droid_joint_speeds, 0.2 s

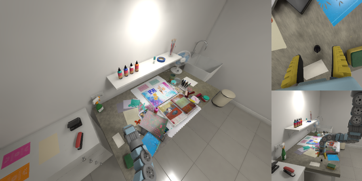R joints -78 -1 28 23 56 -30 -88, 368 303 55, 0 0 -100, -20 -98 0, 81. Torso joints 478. Base. Camera 267 64 1026, 40 54 -74, 81 -59 0

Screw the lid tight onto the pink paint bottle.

[-0.17, -0.01, -0.08, -0.08, -0.14, 0.07, -0.08, 0.47, 0.000, 0.000, 0.000, 0.00]
